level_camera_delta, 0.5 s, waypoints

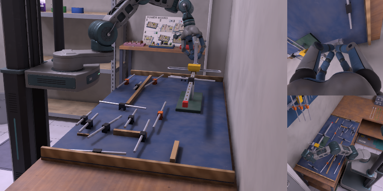R 273 283 1631, 20 91 -37, 98 -16 12, 14, tips 0 -16 157, 14 0 157, 0 16 157, -16 0 156. Base. Camera 445, 1 29 96, 100 -3 0

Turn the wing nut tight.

R502511496500501500499t500501500i502500501m500500501r500500501 B500500500
